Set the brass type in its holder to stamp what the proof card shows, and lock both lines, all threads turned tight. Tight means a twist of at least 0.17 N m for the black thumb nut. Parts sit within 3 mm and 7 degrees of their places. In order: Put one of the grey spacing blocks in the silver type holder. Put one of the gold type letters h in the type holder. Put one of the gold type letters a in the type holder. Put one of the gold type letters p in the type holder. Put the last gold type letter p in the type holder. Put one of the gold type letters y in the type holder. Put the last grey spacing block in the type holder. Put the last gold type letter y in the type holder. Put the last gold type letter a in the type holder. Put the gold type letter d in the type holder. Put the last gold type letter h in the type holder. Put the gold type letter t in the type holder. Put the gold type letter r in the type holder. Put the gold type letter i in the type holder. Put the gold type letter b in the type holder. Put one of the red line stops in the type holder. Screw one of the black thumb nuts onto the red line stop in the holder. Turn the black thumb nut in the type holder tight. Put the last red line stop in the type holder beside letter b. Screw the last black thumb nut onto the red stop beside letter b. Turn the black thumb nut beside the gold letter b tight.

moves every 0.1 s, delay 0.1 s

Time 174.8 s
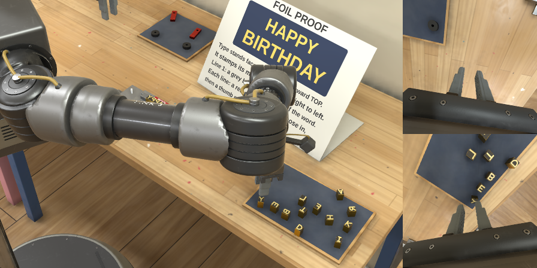C545 R536752459500600500512500401023e522657406 L436739609500600499437499422023e391647642

R500505496500518500500 L499500504
R500502498500509500500
hold
hold
hold
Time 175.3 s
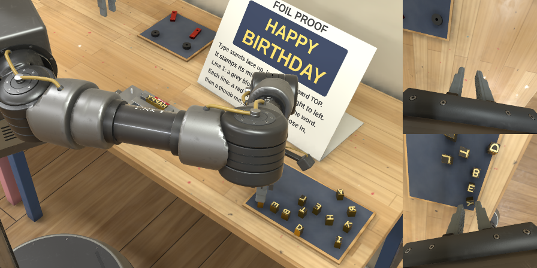C545 R536755458500600500482500402023e521660405 L435739612500600500437500422023e389648643

R500475500500500500537
R500451501e494465496
R500437501e491453496
R498445501e490456498
R498465500e493473499
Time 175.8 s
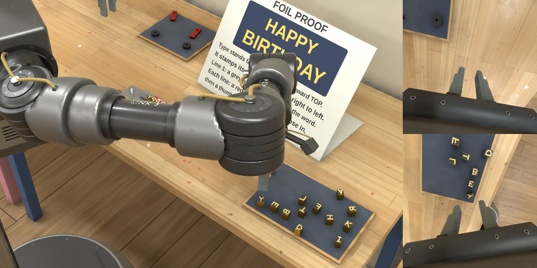C545 R536740458500600500482500402044e519649403 L436739611500600500437500422023e389647643

R500486500e497488500
hold
hold
hold
R500524500500501500463
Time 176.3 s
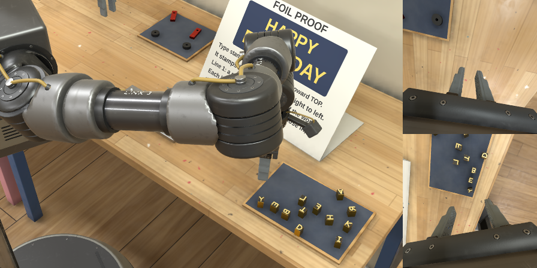C545 R536731458500600500483500402060e517642403 L436739611500600500437500422023e389647643

R501549499500502500500
R502562498500503500500
R504555498500503500500
R502534499e505518506
R499513500e501504501
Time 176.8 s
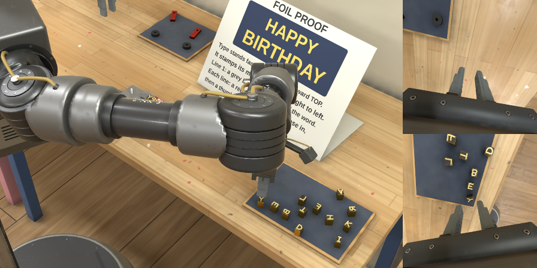C545 R536751457499600500479499402023e521654406 L436739612500600500437500422023e389647643

hold
R499499500
hold
R501503499
R501507499
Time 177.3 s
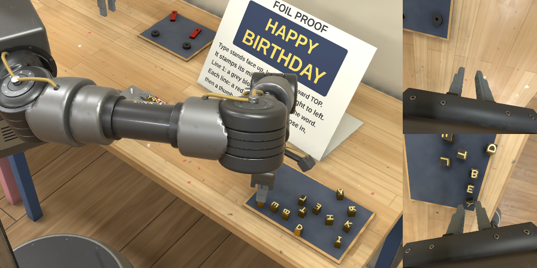C545 R536754457500600500479500402023e521656406 L435739612500600500437500422023e389648643

R501510499
R500513500
R499512500
R500509500
R501504500
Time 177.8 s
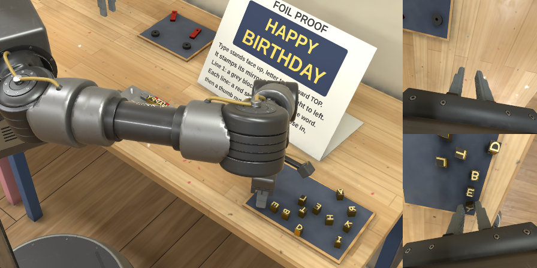C545 R536759457499600500479499402023e522659407 L435739612500600500437500422023e389648643

hold
hold
R499500500500500499477
hold
R500500500
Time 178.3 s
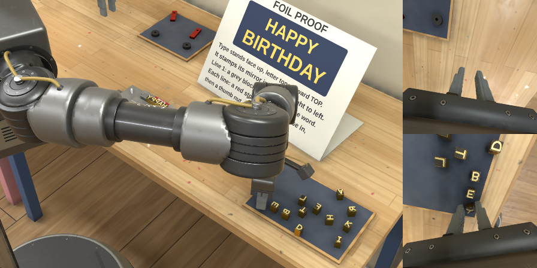C545 R536760457500600500479500402020e522659407 L435739612500600500437500422023e389648643

hold
hold
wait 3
R500490500
R499480501
R495474505
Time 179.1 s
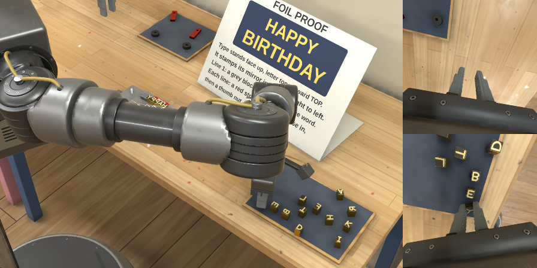C545 R537760457500600500479500402015e522659407 L436739612500600500437500422023e389648643

R488475512500502500500
R477481524500504501500
R466488535500506501500e507491528
R458493544500507500500e509492540
R453494549500508500500e509493549
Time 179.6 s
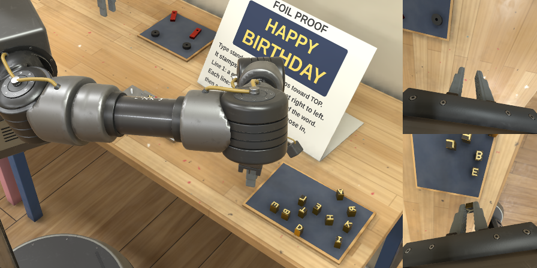C545 R528749465500600500474500403015e522653412 L435739611500600500437500422023e389648643

R451496550500508500500e507496556
R451496551500509501500e504498562 L500499500
R451498550500509501500e501499563
R451499550501509501500e495499567
R451500550501508500500
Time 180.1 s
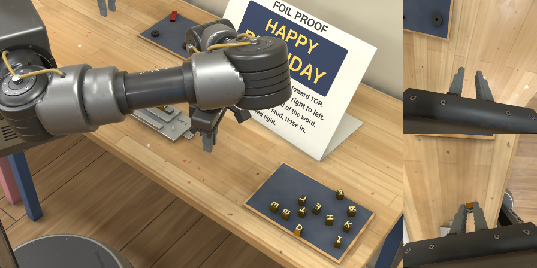C545 R505747490500600500461500408015e525651440 L436739612500600500437500422023e389647643

R452501550500508500500
R452503550500508500500
R451505551500509500500
R452506550501509500500
R453507548501508500500e467509560
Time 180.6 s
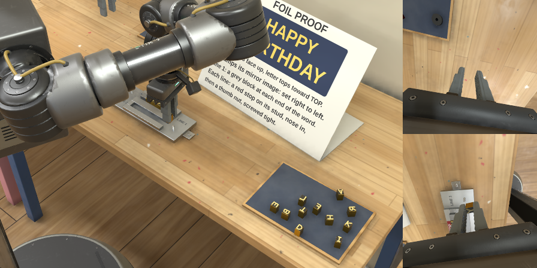C545 R481748515500600499448500415015e517653475 L436739612500600500437500422023e389647643

R458507543501507501500e468508550
R464507535500506501500
R475505525500505500500
R486503515501503500500
R494501507
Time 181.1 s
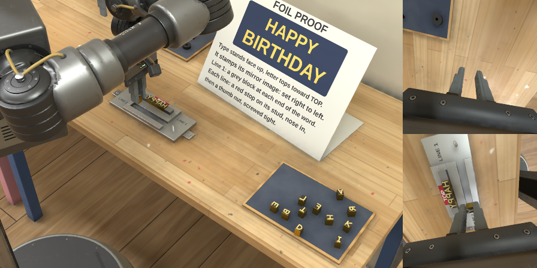C545 R461752534500600499438499422015e502657498 L435739612500600500437500422023e389647643

R498500502
hold
hold
hold
R499501501
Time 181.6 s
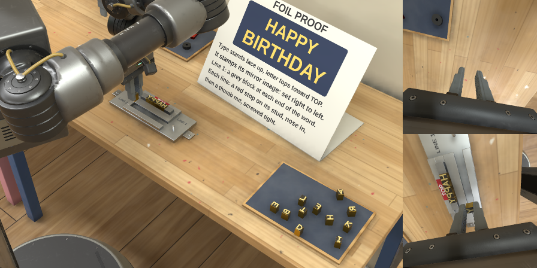C545 R460752536500600500437500422015e501658499 L436739611500600500437500422023e389647643

R498502502
R498504501
R499505500
R500509500
R500512500
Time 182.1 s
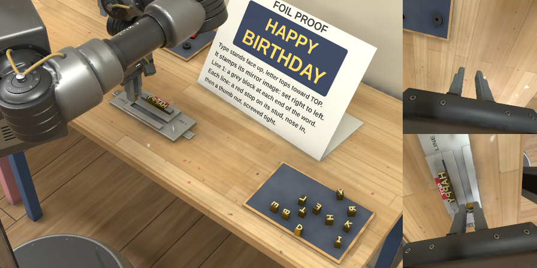C545 R459754537500600500437500422015e501659500 L436739612500600500437500422023e389647643

R500513500
R500511499
R500508500
R499505501
hold
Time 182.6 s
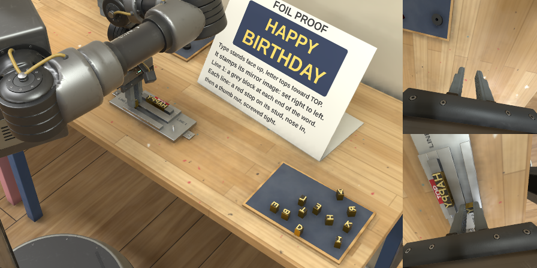C545 R459759537500600500437500422015e501663501 L436739612500600500437500422023e389647643

R498501502
hold
R499500501
hold
hold
R499500501500500500510
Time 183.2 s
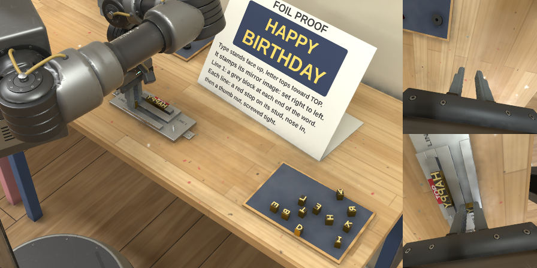C545 R459760537500600500437500422015e500664501 L436739611500600500437500422023e389647643

R499500501500500500508
hold
hold
hold
hold
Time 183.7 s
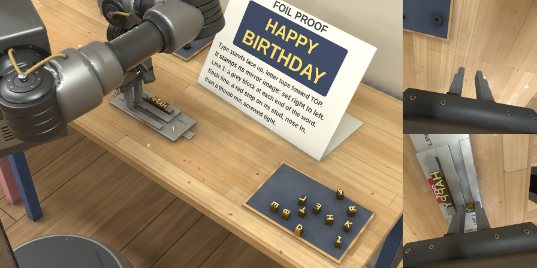C545 R459760537500600500437500422023e500664502 L436739611500600500437500422023e389647643

hold
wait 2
R500490500
R501480499
R507474496500504500500
R515476491500509500500
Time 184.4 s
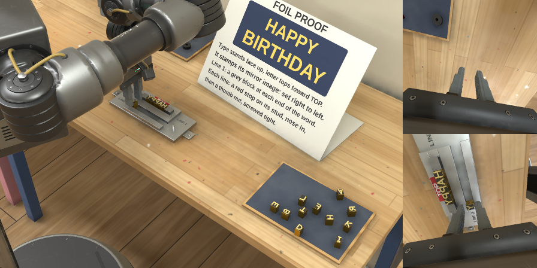C545 R459756537500600500437500422023e500661501 L436739612500600500437500422023e389647643

R530482481500517500500e520478473
R543489473500524500500e525476463
R554493466500531500500e531481451
R559494463500534500500
R561495462500535500500
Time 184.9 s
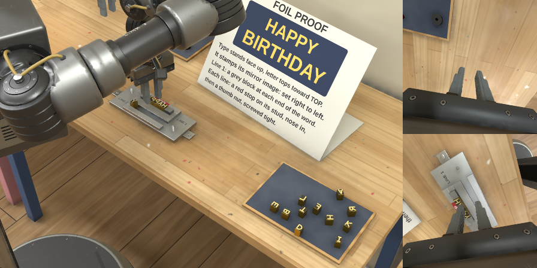C545 R475748527500600500416500446023e510651487 L435739612500600500437500422023e389648643

R562496462500536500500
R561498462500536500500
R562498462500535500500e517500441
R561500462500535500500e512500446
R562500461500536500500e508502451
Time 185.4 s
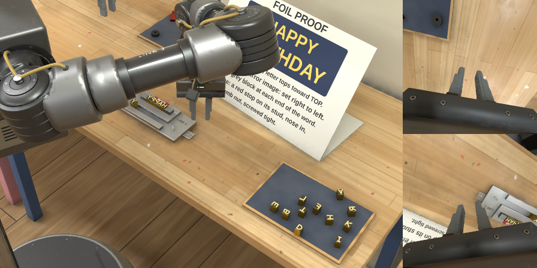C545 R505747509500600500400500504023e523651457 L436739611500600500437500422023e389648643

R561502462500535500500e506506455
R561503462500535499500e503505462
R561504462500535499500
R561505462500535499500
R561506462500535500500
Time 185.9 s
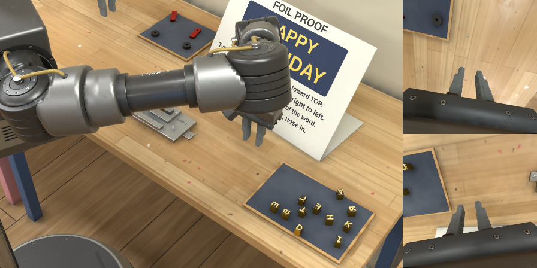C545 R536748490500600500421500561023e526653435 L436739611500600500437500422023e389648643

R561508463500535500500
R561509463499536500500
R560510464499535499500e502514506
R552510468500531499500e501512514
R544508473500526499500e502514518
